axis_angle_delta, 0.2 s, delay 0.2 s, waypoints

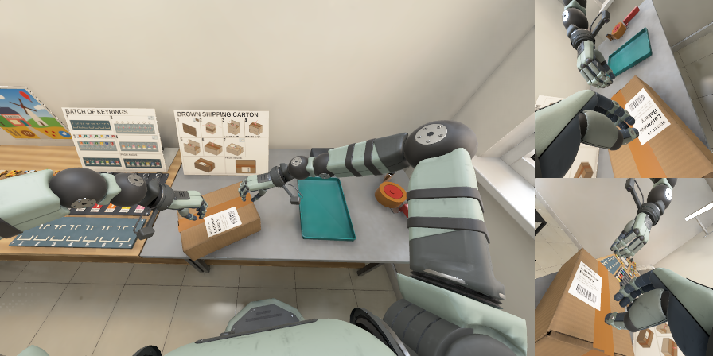R 467 6 175, 2 42 -91, 4 91 42, 19, tips 11 21 106, 17 52 106, 4 52 105, -11 53 102. L 410 159 197, -2 4 -100, -39 92 4, 4, tips 12 -31 104, 18 -48 105, 3 -47 105, -11 -48 102. Base. Head -8 50. Camera 130 -10 673, 64 -9 -76, -14 -99 0

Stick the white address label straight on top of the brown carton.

right position: 0.1 0.1 1.2; rotation: 0.60 0.80 0.07 0.3; gripper: 1.4; thumb: 0.1 0.4 -0.1; ring: 0.0 0.0 0.0
left position: -0.6 2.4 1.6; rotation: 0.53 0.84 -0.08 0.4; gripper: 0.4; thumb: 0.0 0.0 0.1; index: 0.0 0.0 0.0; middle: 0.0 0.0 0.0
base: 0.0 0.0 0.0
